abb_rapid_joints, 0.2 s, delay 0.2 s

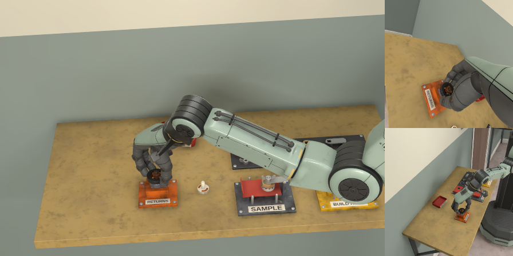R joints 29 26 82 -18 -76 28, 636 -360 62, -1 0 -100, 53 -85 -1, 37, tips 20 28 149, 31 84 149, 8 85 149, -13 49 69. Torso joints 681. Camera 703 739 1094, -11 -77 -63, -98 18 -4
MoveAbsJ [29.3,25.6,82.0,-17.6,-75.5,28.4], vmax, fine, tool0;
g_MoveTo 37.5;
Set_thumb [20.4,27.9,148.6];
Set_index [30.7,84.4,149.3];
Set_middle [8.3,84.6,149.4];
Set_ring [-13.5,49.4,69.3];
Set_torso [681.3];

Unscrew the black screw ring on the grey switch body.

MoveAbsJ [36.4,25.2,82.5,5.6,-71.2,-8.7], vmax, fine, tool0;
g_MoveTo 22.4;
Set_thumb [19.7,39.2,146.3];
Set_index [30.2,80.1,148.4];
Set_middle [8.2,79.2,148.0];
Set_ring [-13.5,52.1,67.7];
